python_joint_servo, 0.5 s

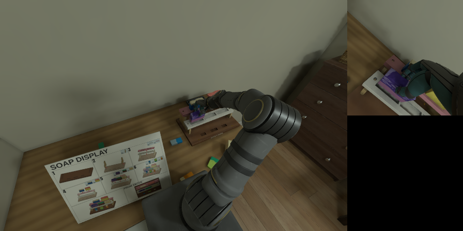R joints 79 33 44 108 21 22 -61, 465 -231 138, 4 9 -100, 100 0 4, 20, tips 13 21 105, 20 53 105, 5 53 105. Torso joints 584. Base. Camera 11 125 735, 61 -28 -74, -41 -91 0
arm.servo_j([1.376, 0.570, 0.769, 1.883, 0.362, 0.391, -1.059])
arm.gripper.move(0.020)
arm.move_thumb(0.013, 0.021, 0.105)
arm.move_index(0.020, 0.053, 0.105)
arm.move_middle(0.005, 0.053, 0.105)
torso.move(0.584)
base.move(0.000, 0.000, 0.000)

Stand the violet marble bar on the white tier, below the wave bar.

arm.servo_j([1.346, 0.597, 0.746, 1.886, 0.345, 0.353, -1.055])
arm.gripper.move(0.005)
arm.move_thumb(0.014, 0.042, 0.098)
arm.move_index(0.019, 0.043, 0.101)
arm.move_middle(0.005, 0.043, 0.101)
